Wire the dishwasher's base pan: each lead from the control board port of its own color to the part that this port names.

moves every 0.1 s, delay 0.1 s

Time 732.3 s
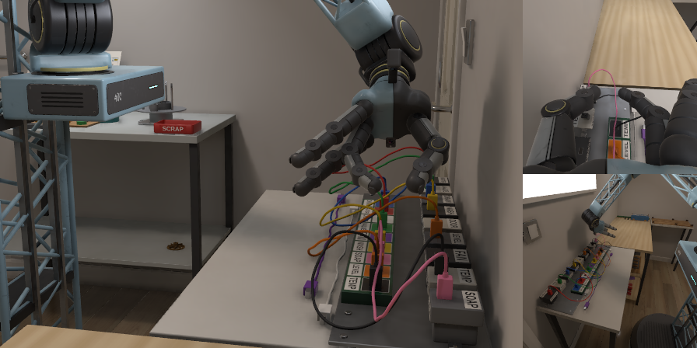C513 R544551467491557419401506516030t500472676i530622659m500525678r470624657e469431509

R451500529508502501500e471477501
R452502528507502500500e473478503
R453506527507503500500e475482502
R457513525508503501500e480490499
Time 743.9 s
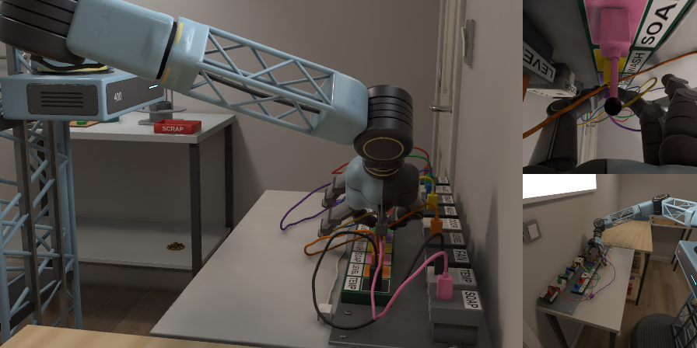C513 R552584529513571570402499520013t500479676i530595676m500515678r470595676e434498469

Rt500512496m500482493
Rt500513495m500480492
Rt500514495m500479491
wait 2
R500502500t500518492m500472487
Rt500520492m500471486
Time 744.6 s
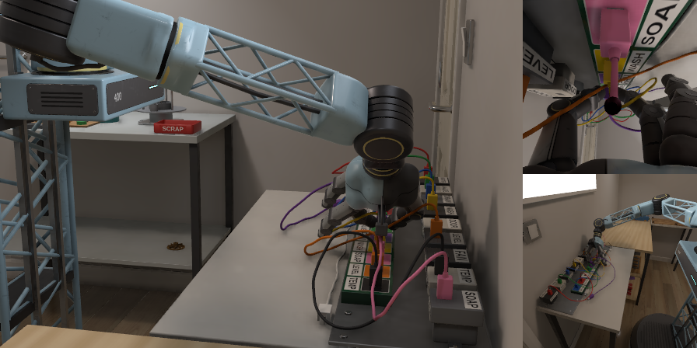C513 R552585529513570570402499520012t500480676i530595676m500515678r470595676e434498469

R500504500m500470485
R500506501
R500506501
R500506501
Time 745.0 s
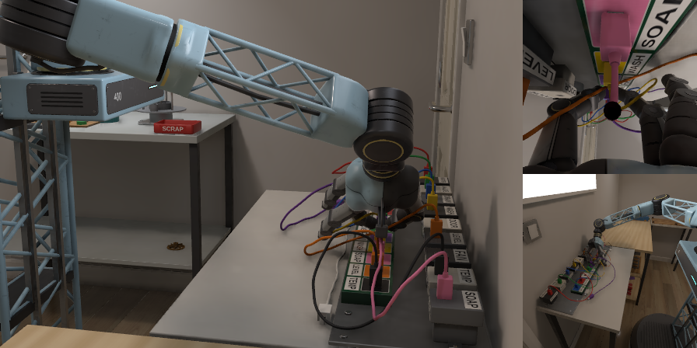C513 R552585529514570570402499520011t500481676i530595676m500515678r470595676e434499469

hold
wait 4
Rt500517493i500502499m500473487r500502499
Rt500509496i500513493m500486493r500514492
Rt500499499i500526484m500501499r500524486
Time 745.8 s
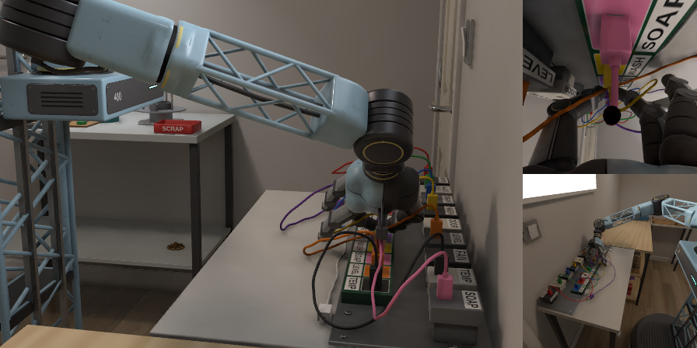C513 R552586529513570570402499520011t500481676i530595676m500515678r470595676e434499469

Rt500495500i500522487m500507500r500519488
Rt500495500i500515489m500507500r500516489
Rt500495501i500508493m500507501r500506495
Ri500505495m500503500r500511491
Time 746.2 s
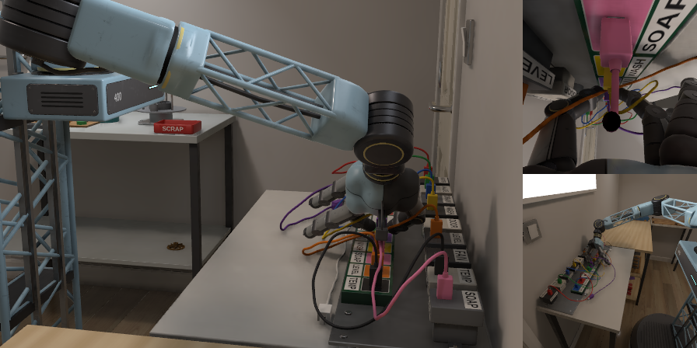C513 R552586529513571570402499520018t500478675i530619662m500519678r470616664e434499469

Rm500500501r500507493
R500500501499500500500m500499500r500504496
R500499501496501500500r500503497
R500497502492501501500r500505496
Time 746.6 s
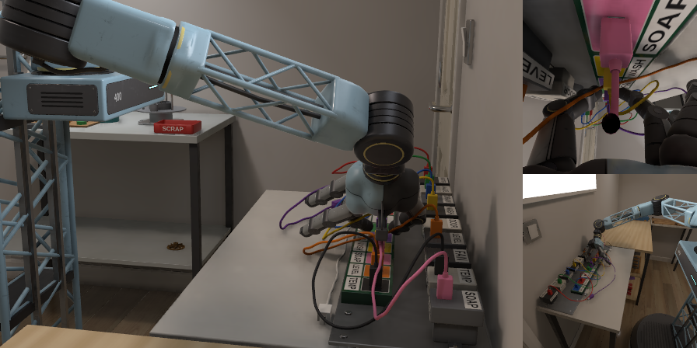C513 R552587529513571569402499520025t500474676i530624657m500523678r470621660e434499469

R501496503489501501500t500501500
R501496503488500501500r500503497
R501496502490500501500
R500497501493500501500
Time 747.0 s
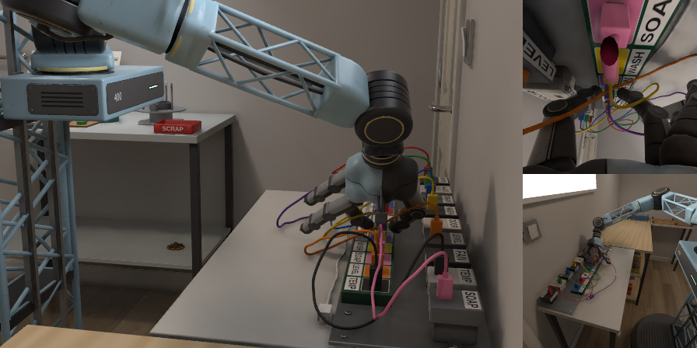C513 R552586530513579560402500521025t500474676i530624657m500522678r470625657e437488471

R500499500
hold
hold
hold
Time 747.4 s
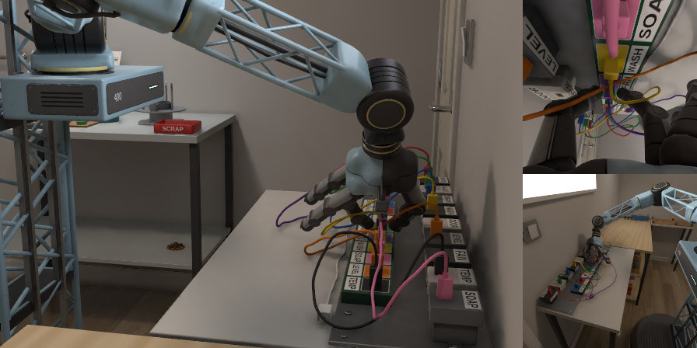C513 R552585530512584554402501521024t500475676i530624657m500522678r470625657e439482472

hold
Rt500504500m500496500
Rt500506500m500495500
Rm500495500
Rt500506500m500495500
Rt500501499m500499499
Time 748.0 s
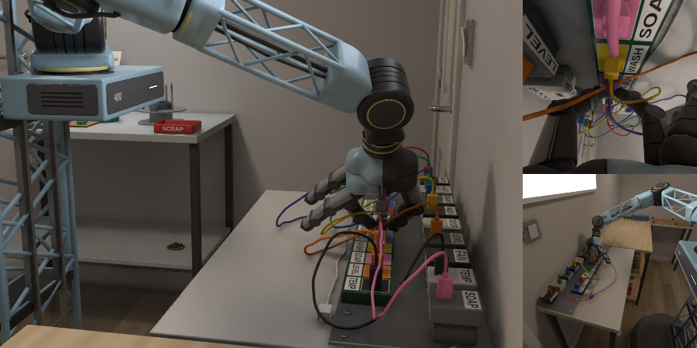C513 R552585530512584554402501521016t500479676i530624657m500519678r470625657e439482472

Rt500513495i500498502m500480492r500496503
Rt500525488i500496504m500463480r500493506
Rt500533482i500493506m500452470r500493506
R500501500t500532483i500492506m500454471r500492506
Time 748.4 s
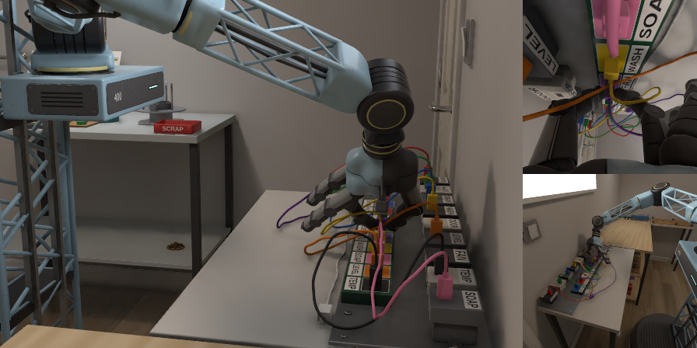C513 R552585530512584554402501521012t500482676i530622659m500517678r470620660e439482472

R500502501i500492506r500492506
R500504501i500492506r500492506
R500507502i500492505r500492505
R500510502i500492505r500492505
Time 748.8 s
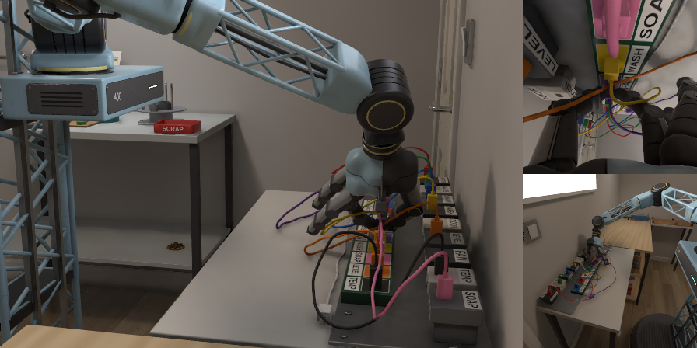C513 R552585530512583554402501521011t500483675i530613666m500517677r470612667e439483472

R500513503i500492505r500492505
R500515503i500492505r500492505
R500515503i500492505r500492504
R500512504i500491504r500494503
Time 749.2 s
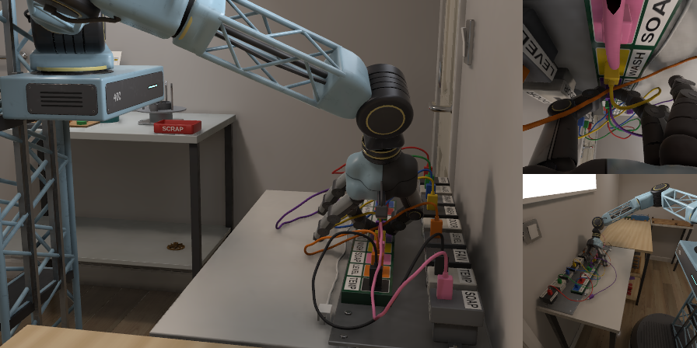C513 R553587530513583554402501521010t500483674i530603672m500517677r470602673e440484472

hold
Ri500495502r500496502
hold
hold
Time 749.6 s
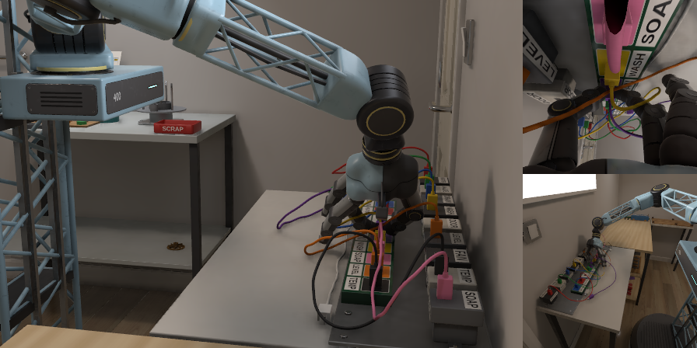C513 R553587530513583554402501521010t500483674i530595676m500517677r470596676e440484472

R500509504
R500507503
R500504502
R500501501
R500500500
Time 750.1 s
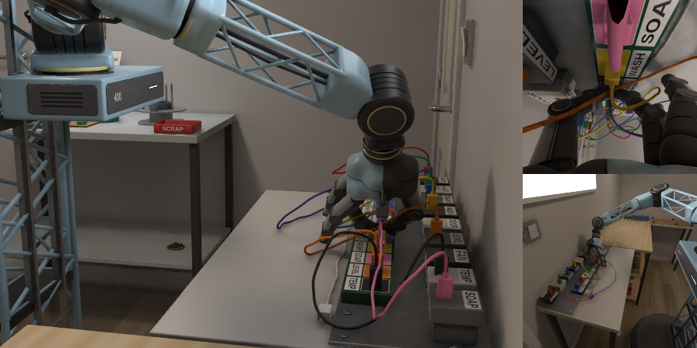C513 R553587530512583554402501521011t500483675i530595676m500517677r470595676e440484472

R500499501
hold
hold
hold
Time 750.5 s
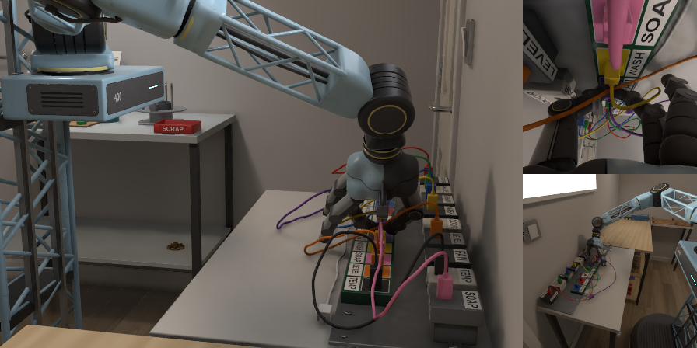C513 R553587530512583554402501521011t500483675i530595676m500517677r470595676e440484472

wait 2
Rt500527486i500503499m500458476r500503498
R500499500t500513494i500513493m500476489r500514492
Rt500497500i500524486m500499499r500522487
Rt500491501i500521487m500508501r500521487
Rt500490501i500516489m500509501r500516489
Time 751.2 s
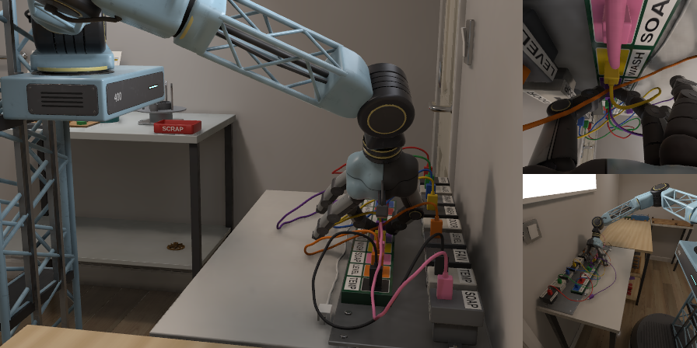C513 R552587530512583554402501521014t500481675i530611667m500518677r470610668e440484472

Rt500491501i500510492m500508501r500511491
Rt500496500m500503500
Rt500499500
R500499499t500501500m500499500
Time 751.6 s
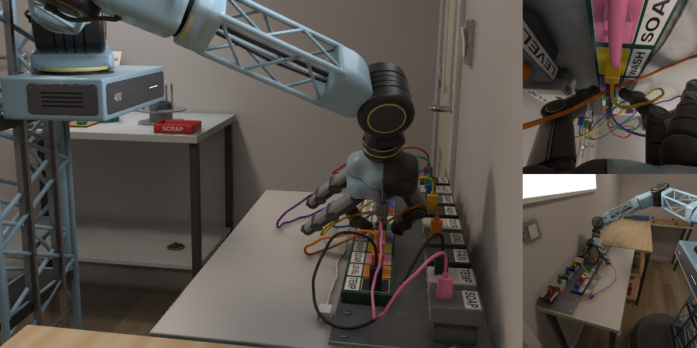C513 R553586530512584554402501521030t500472676i530624657m500526678r470624658e440483472

R500497498
R499492496
R498485493
R498477491
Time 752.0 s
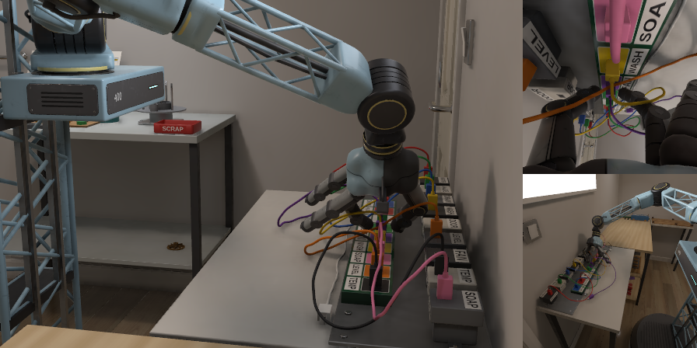C513 R552584528512584554402501521029t500473676i530625657m500525678r470625657e439483472

R498469489
R498461491
R497455496
R495452503501501500500
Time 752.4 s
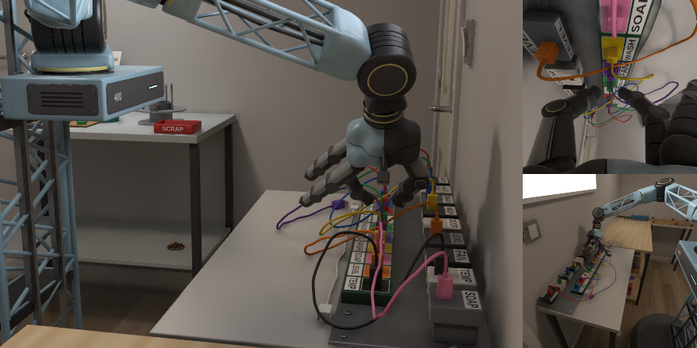C513 R552570525513584553402501521029t500473676i530625657m500525678r470625657e435476472

R493450511501503500500
R490452521502504500500
R486458530503505500500
R483469538503505500500
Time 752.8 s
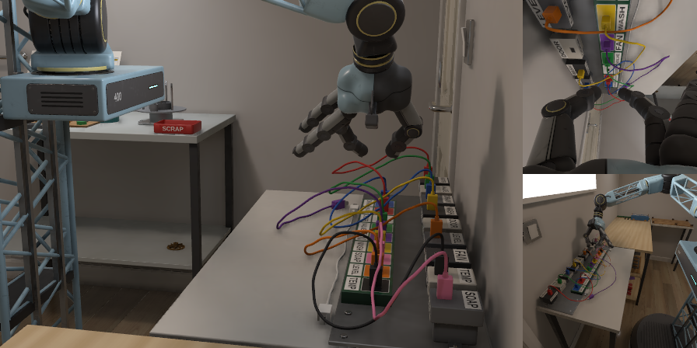C513 R548550531515583554403501526029t500473676i530625657m500525678r470625657e429463474

R480479544503505500500
R478489549503505500500
R477496551503505500500
R476500553503505500500e492479508
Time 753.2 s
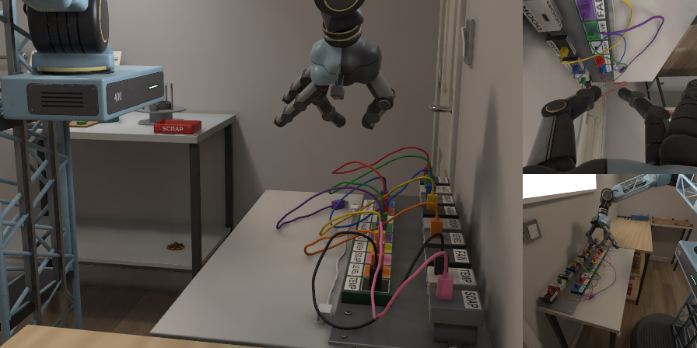C513 R541543547519581555405500532029t500473676i530625657m500525678r470625657e422452477

R476501554503505500500e496478510
R477506551503505500500e500480510
R479514547503505499500e506484509
R481526542504505500500e514488507
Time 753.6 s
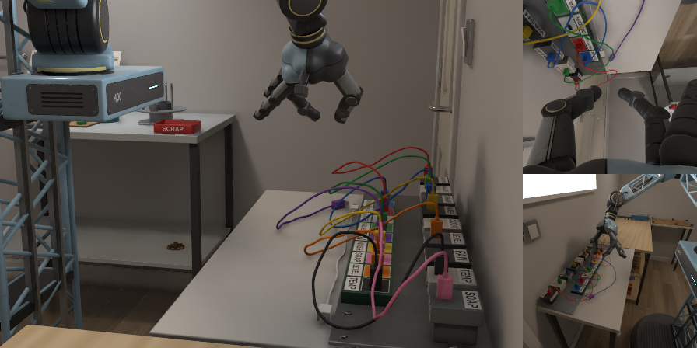C513 R530544570524579556409499541028t500473676i530625657m500525678r470625657e420442481

R483536538504506500500e524492508
R484543533503506500500
R485547532502506500500
R488545528502505500500
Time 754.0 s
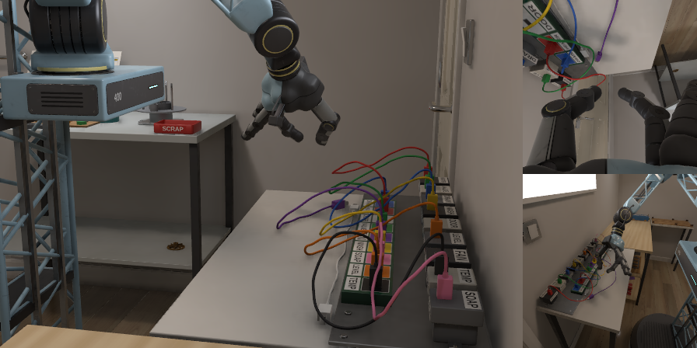C513 R523559586529577557412498548028t500473676i530625657m500525678r470625657e430438486

R491538521502504500500
R492532516501503500500
R495530513501503500500e547495525
R503532512500502500500e549500525
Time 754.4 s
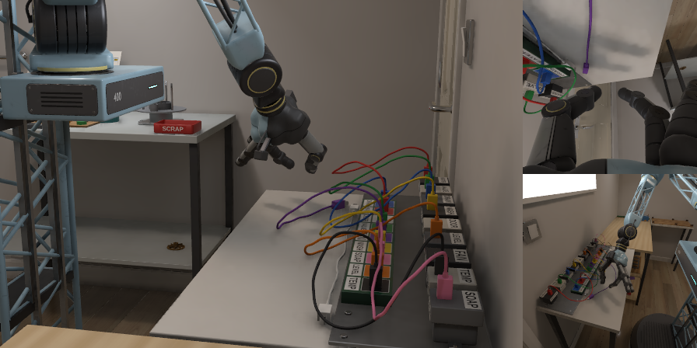C513 R519575594533575558415496553028t500473676i530625657m500525678r470625657e448436493

R514530506500501500500e543510517
R526522498e527518504
R535512494499501500500e512521494
R537505492e504521490
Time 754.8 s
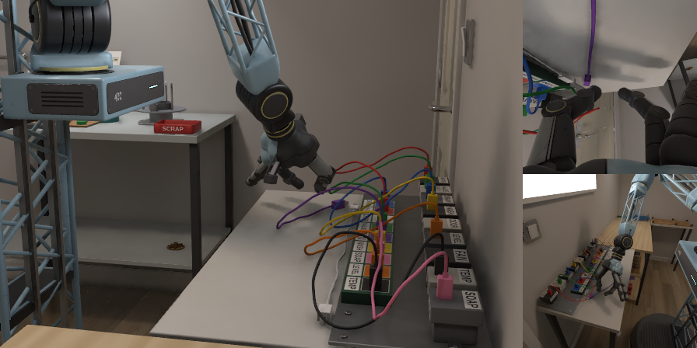C513 R527585596534574558416496554028t500473676i530625657m500525678r470625657e465441498

R532501493e502518491
R523500495
R514500497
hold
